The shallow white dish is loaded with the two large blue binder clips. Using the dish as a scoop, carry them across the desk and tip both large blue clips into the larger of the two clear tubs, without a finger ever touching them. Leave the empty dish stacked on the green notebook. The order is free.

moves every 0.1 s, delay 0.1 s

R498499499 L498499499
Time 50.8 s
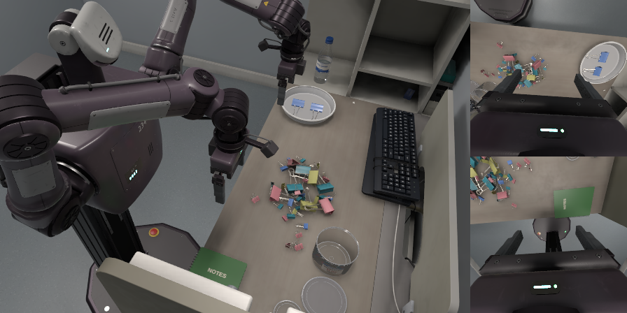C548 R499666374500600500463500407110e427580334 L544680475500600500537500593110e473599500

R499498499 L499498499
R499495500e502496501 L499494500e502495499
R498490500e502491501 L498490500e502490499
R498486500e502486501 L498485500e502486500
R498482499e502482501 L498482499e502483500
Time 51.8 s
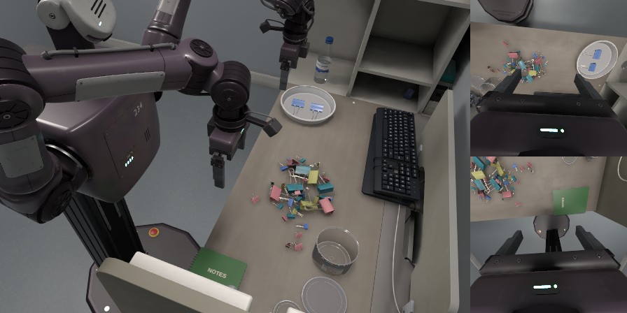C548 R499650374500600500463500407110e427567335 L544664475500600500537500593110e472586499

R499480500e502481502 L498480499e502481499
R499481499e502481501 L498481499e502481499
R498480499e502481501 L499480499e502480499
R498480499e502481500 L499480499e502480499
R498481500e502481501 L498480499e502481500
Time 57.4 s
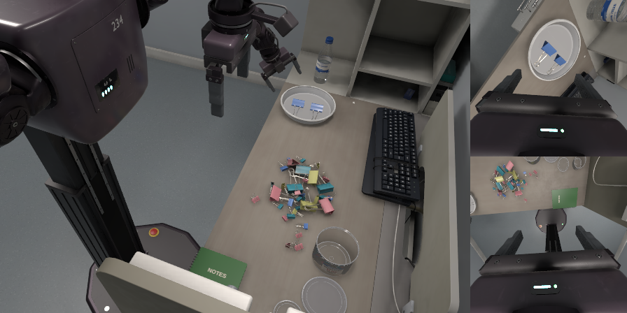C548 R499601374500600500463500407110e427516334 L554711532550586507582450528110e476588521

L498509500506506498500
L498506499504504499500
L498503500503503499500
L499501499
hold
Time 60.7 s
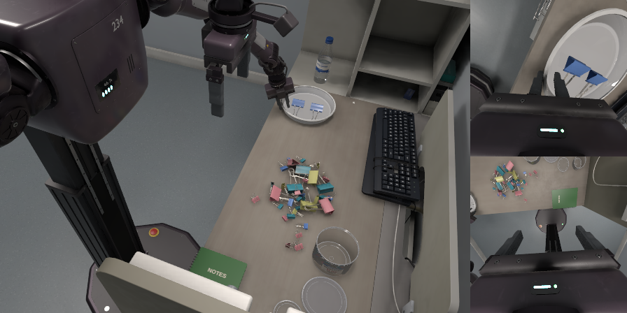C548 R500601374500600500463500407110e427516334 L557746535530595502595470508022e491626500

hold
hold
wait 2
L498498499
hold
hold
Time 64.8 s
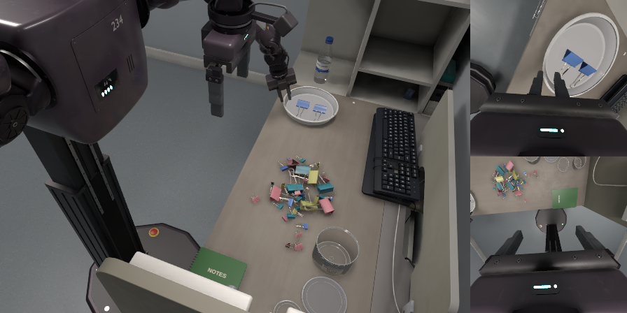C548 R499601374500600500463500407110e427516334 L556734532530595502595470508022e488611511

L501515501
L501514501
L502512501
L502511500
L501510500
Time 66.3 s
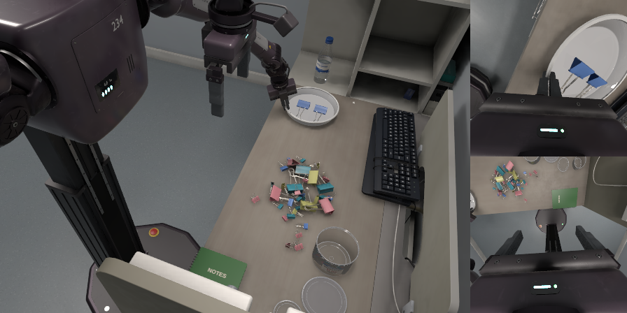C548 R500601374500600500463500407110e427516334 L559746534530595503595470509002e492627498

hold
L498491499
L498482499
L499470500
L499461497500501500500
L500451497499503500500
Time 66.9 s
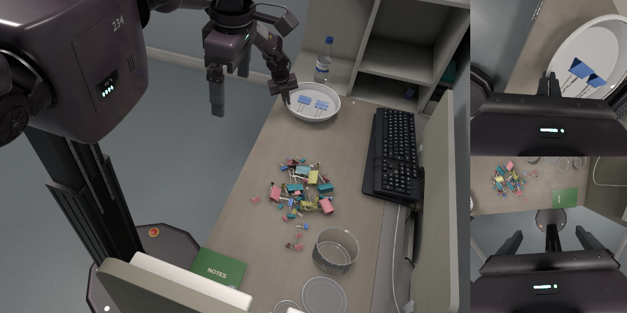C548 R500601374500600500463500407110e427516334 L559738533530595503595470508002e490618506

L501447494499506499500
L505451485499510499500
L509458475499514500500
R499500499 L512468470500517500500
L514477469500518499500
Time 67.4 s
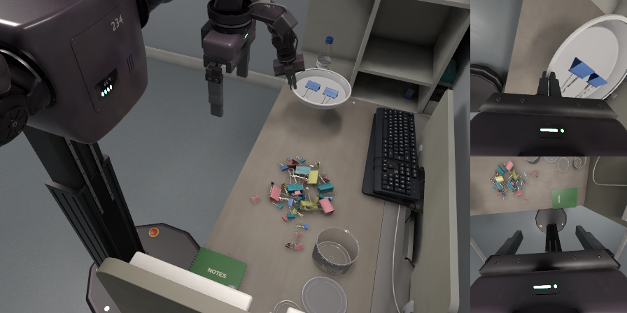C548 R499601374500600500463500407110e427516334 L562713525529596497595470490002e484598517

L515483468500518499500
L516486467499518499500
L517488467499518499500
L517489467500518500500
L518489465500518500500
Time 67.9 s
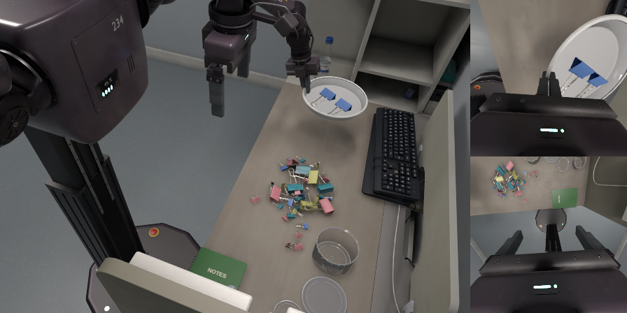C548 R500601374500600500463500407110e427516334 L571705508526595486586470458002e487598515

L519490464501517499500e521506484
L518489464503517498500
L517488465506516498500
L515488467508515498500
L514488467510514497500
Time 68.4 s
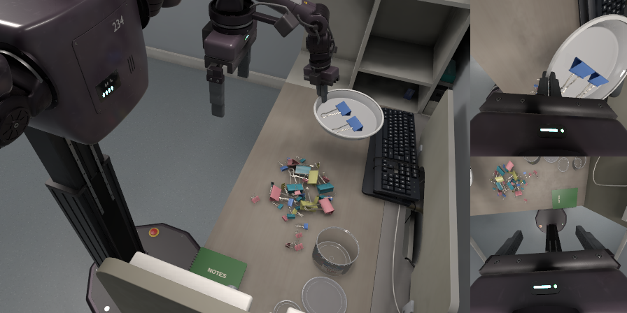C548 R500601374500600500463500407110e427516334 L582700488522596485567474430002e497600507

L512488467511514496500
L511488467511514496500
L511488467511514495500
L511489465510513495500
L510490465510513494500
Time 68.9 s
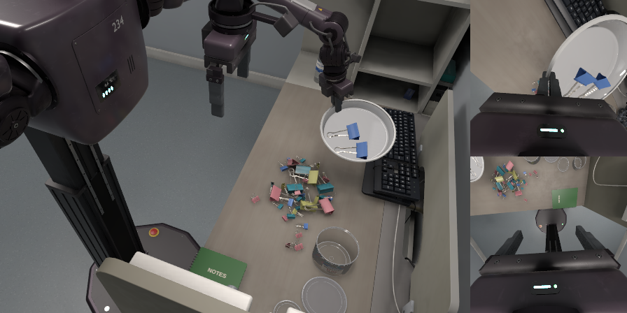C548 R500601374500600500463500407110e427516334 L589694470527596500543488411002e505600499

L509490464510514493500
L508490464510514493500
L507491463509513492500
L506492462508513492500e511498482
L506492462508514491500
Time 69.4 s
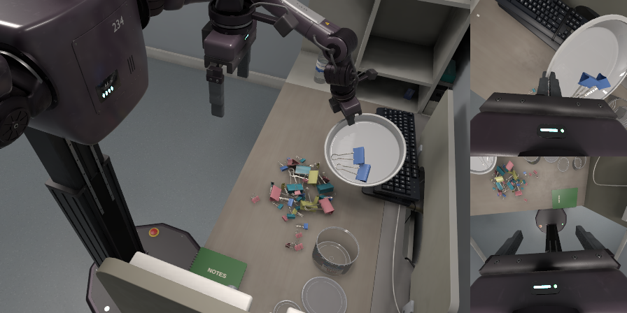C548 R500601374500600500463500407110e427516334 L595690450541591510518502402002e512601490

L505493461508514491500
L503494460508513491500
L502494458507512489500
L501495455507511488500
L499497452507510489500
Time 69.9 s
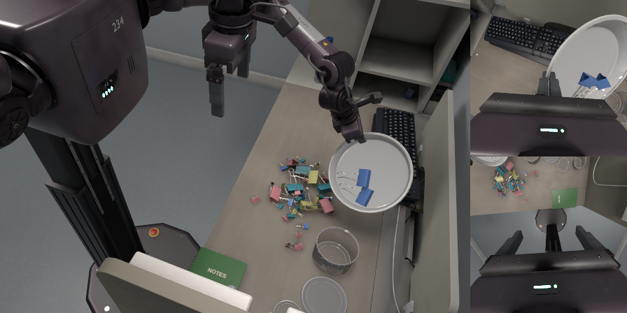C548 R500601374500600500463500407110e427516334 L598687428560579511495517402002e516601480

L498499449506508489500
L497502453505505491500
L496505460503503495500
L497506472
L498504483499500499500
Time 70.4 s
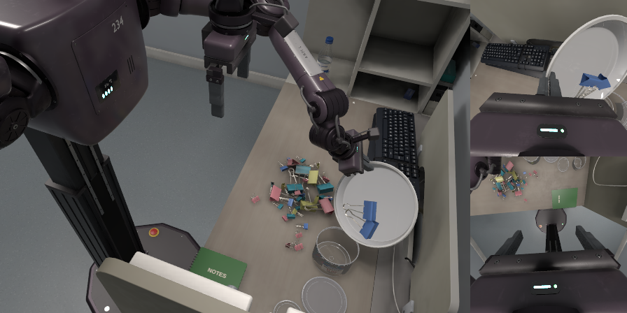C548 R500601374500600500463500407110e427516334 L597689403572569512488529405002e520605462

L498502492499500499500
hold
hold
L498498500
L497497499500500499500
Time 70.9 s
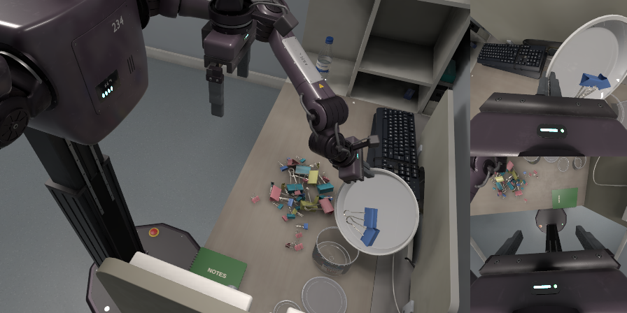C548 R500601374500600500463500407110e427516334 L597690400572568511488528405002e520607458

L493495498502500496500
L488493497505500492500
L482491496507500488500
L477490495507500485500
L478491493507500485500
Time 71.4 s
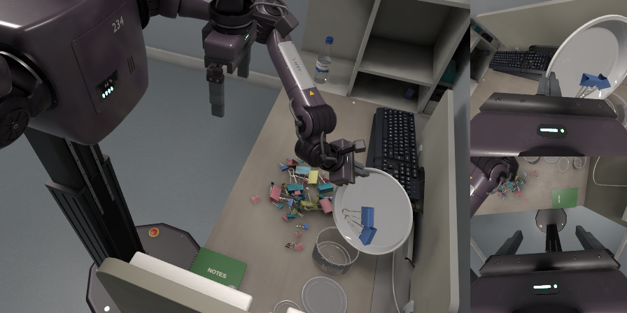C548 R500601374500600500463500407110e427516334 L591687399581556516493538408002e520608457

L481492491507500487500
L482492490506500488500
L482493491506500488500
L482494491506500489500
L483494491506500489500
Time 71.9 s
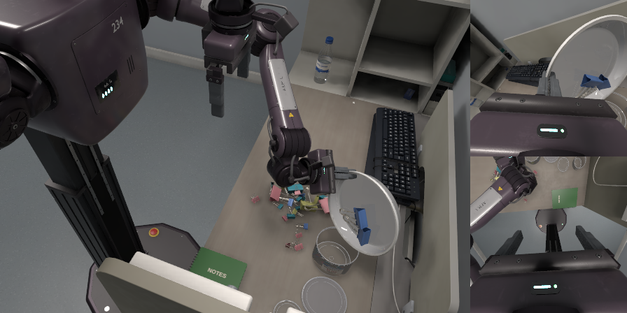C548 R500601374500600500463500407110e427516334 L582684395592534522503548413002e519613450

L482495491506500489500
L483496491506500489500
L484497492505500490500
L486498493504500491500
L491499496
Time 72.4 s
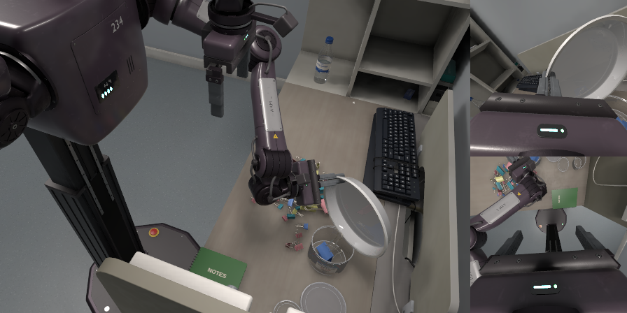C548 R499601374500600500463500407110e427516334 L573682390596510524514557419002e515620442

L497499499501500498500
hold
hold
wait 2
L499499501
L500499502
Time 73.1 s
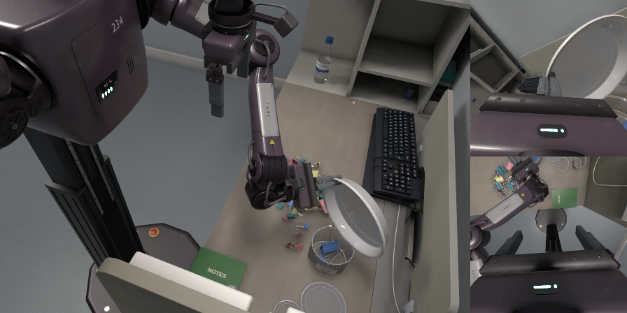C548 R500601374500600500463500407110e427516334 L572682389597507525516558420002e514621440

hold
L499499501
hold
hold
L498493500498500503500
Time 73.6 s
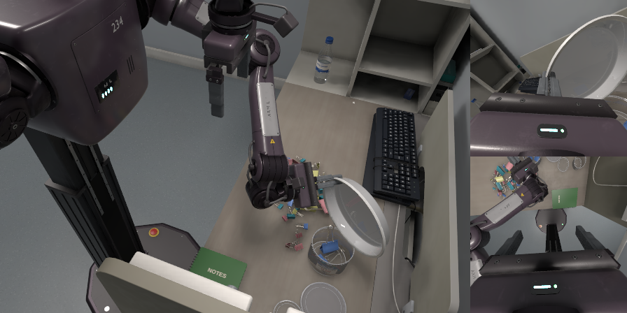C548 R500601374500600500463500407110e427516334 L572682389597507525516558420002e514621440

L497488500496499508500
L493487500492497514500
L486490499489496518500
L479496497487494520500
L473503494486493520500
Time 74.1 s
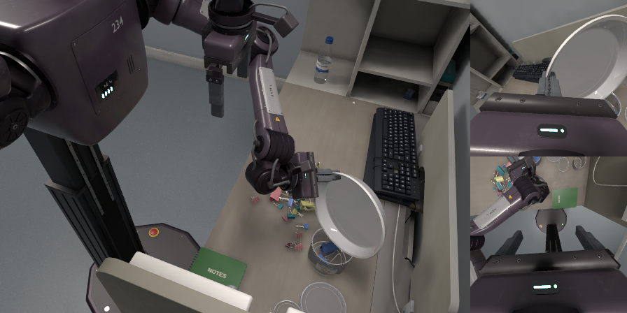C548 R500601374500600500463500407110e427516334 L568678389590534526507549413002e514623451

L469508493485493520500
L466512492485493520500
L464516493485492519500
L464519493484491518500
L463522493483492518500
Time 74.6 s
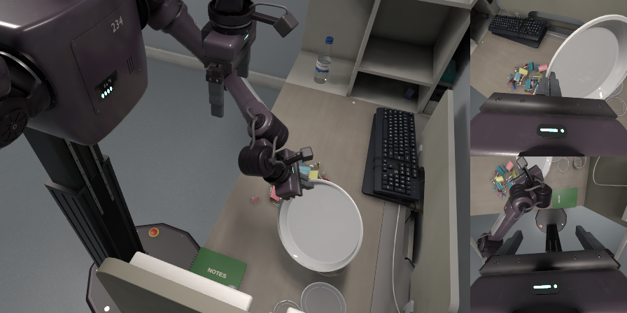C548 R499601374500600500463500407110e427516334 L550685385565573522505525403002e496645457

L462525493483492518500
L461528494482492518500
L459530493482492517500
L458532492482492516500
L457534490481493516500
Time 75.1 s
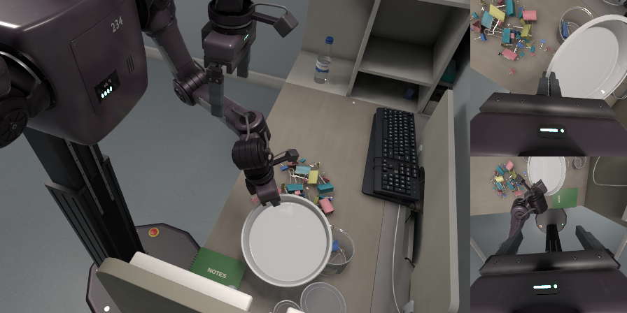C548 R499601374500600500463500407110e427516334 L528701381533594501517495402002e471659456

L454534488481492515500
L450531487482491513500
L446523485486491509500
L443515483491491505500
L442511481496491502500
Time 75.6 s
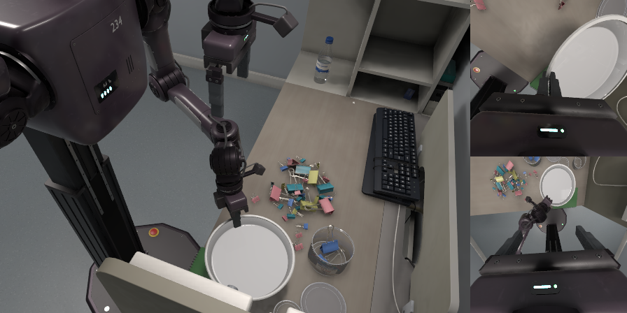C548 R499601374500600500463500407110e427516334 L501717374513596474537471411002e452661464

L443512481499491501500
L450522483500491500500
L458533486499492500500
L472537492499494500500
L485534496500497500500
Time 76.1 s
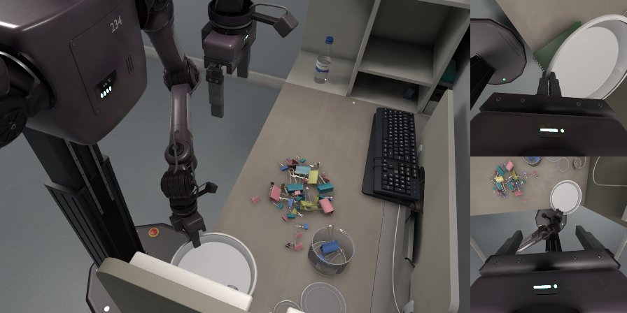C548 R500601374500600500463500407110e427516335 L475730365516595475551470420002e462659468

L494526498500499500500
L498518499
L499513501
L499510501
L499505500
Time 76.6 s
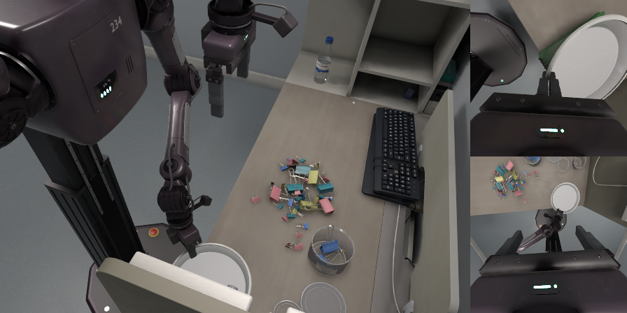C548 R499601374500600500463500407110e427516335 L472742365517596476553470421002e463660464

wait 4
L499500500
L499501500
hold
hold
L499501500500500500520
hold
hold
hold
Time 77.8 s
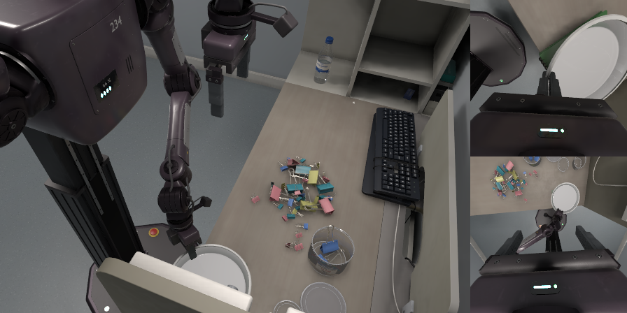C548 R499601374500600500463500407110e427516335 L472743365517595475553470421002e463660463

hold
hold
L499496501
L498491503
L497483505
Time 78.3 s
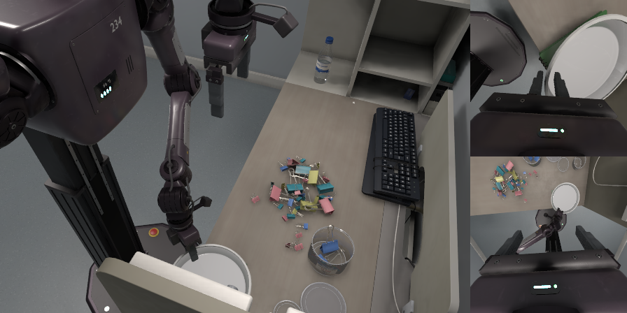C548 R499601374500600500463500407110e427516335 L472743365516595475553470421022e463660464

L495474506
L495466507500500500540
L494460508500500500540
L495460507501500500540
L495464506501500500540
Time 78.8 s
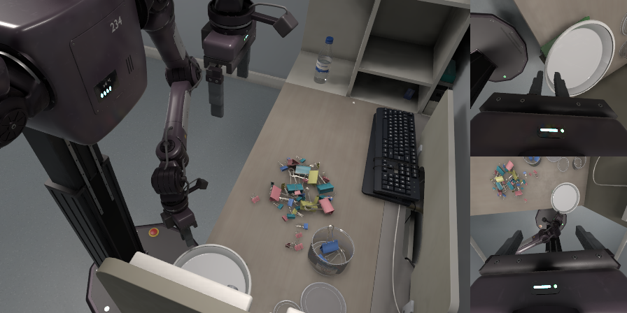C548 R499601374500600500463500407110e427516335 L470725369516595475553470421022e463658471

L496471504500500499540
L498480503500499499540
L499488501500500500540
L498496500500500500540
L498499500500500500528
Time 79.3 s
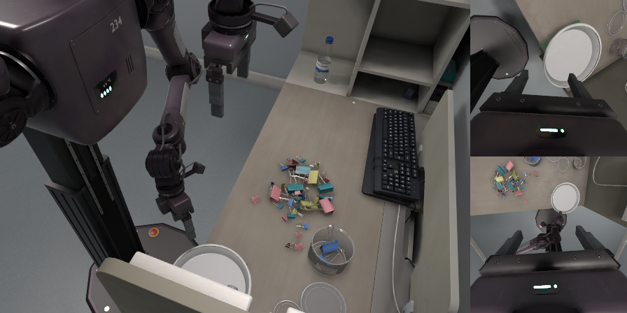C548 R499601374500600500463500407110e427516335 L469713370517595475553470421089e463657474

hold
L499500500
hold
hold
hold
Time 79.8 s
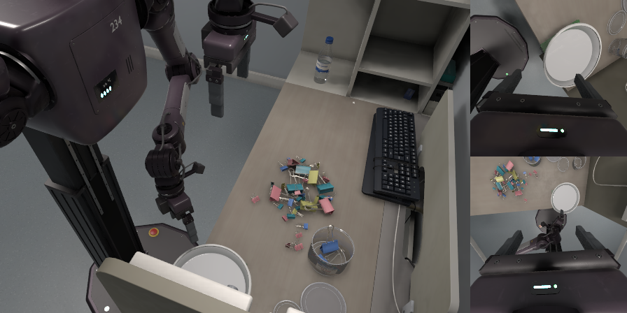C548 R499601374500600500463500407110e427516335 L469713370517595475553470421110e463657474

hold
hold
hold
hold
hold
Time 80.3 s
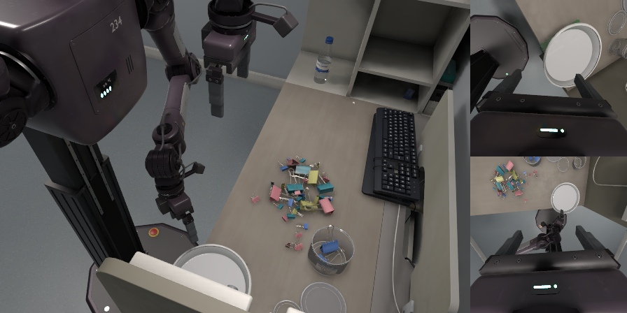C548 R499601374500600500463500407110e427516335 L469713370517595475553470421110e463657474

done
